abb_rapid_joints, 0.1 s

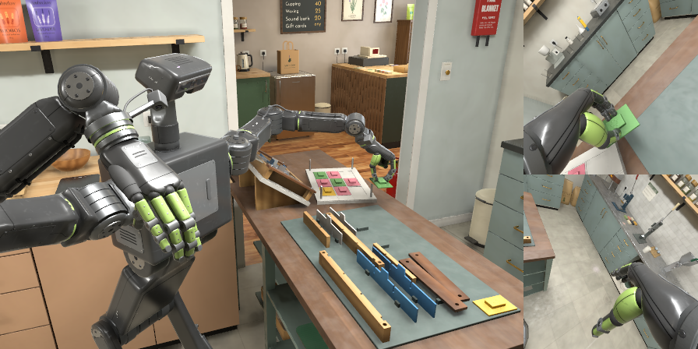R joints 141 69 -88 114 -79 101 -133, 359 -297 397, 0 0 -100, 100 0 0, 96, tips 15 -12 123, 21 106 124, 4 106 125, -13 107 122, -28 104 102. L joints 76 110 -79 86 83 -53 20, 303 713 133, 0 0 -100, -77 -63 0, 21, tips 15 -26 124, 23 -63 125, 6 -61 126, -11 -43 56, -22 -42 51. Torso joints 454. Base. Camera 791 -625 687, -57 74 -36, 80 60 -3
T_ROB_R: MoveAbsJ [140.7,69.0,-87.9,114.2,-79.0,101.4,-133.4], vmax, fine, tool0;
T_ROB_R: g_MoveTo 96.0;
T_ROB_R: Set_thumb [15.0,-12.0,123.1];
T_ROB_R: Set_index [21.1,105.6,124.2];
T_ROB_R: Set_middle [4.0,106.3,125.3];
T_ROB_R: Set_ring [-12.5,106.7,121.6];
T_ROB_R: Set_little [-28.1,104.4,102.2];
T_ROB_L: MoveAbsJ [76.4,110.3,-79.4,86.4,83.1,-52.9,19.9], vmax, fine, tool0;
T_ROB_L: g_MoveTo 21.3;
T_ROB_L: Set_thumb [15.2,-25.8,124.2];
T_ROB_L: Set_index [23.2,-63.2,124.7];
T_ROB_L: Set_middle [5.8,-61.0,125.6];
T_ROB_L: Set_ring [-10.5,-43.2,55.6];
T_ROB_L: Set_little [-22.2,-42.2,50.5];
Set_torso [454.1];
Set_base [0.0,0.0,0.0];

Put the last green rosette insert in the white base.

T_ROB_R: Set_thumb [14.9,-12.0,123.1];
T_ROB_L: MoveAbsJ [78.2,113.9,-82.0,80.3,92.3,-51.3,5.0], vmax, fine, tool0;
T_ROB_L: g_MoveTo 6.4;
T_ROB_L: Set_thumb [14.7,-39.7,120.5];
T_ROB_L: Set_index [22.3,-59.1,123.5];
T_ROB_L: Set_middle [5.5,-51.3,121.7];
T_ROB_L: Set_ring [-10.7,-43.5,55.4];
T_ROB_L: Set_little [-21.8,-42.2,50.4];
Set_base [0.0,0.1,0.0];
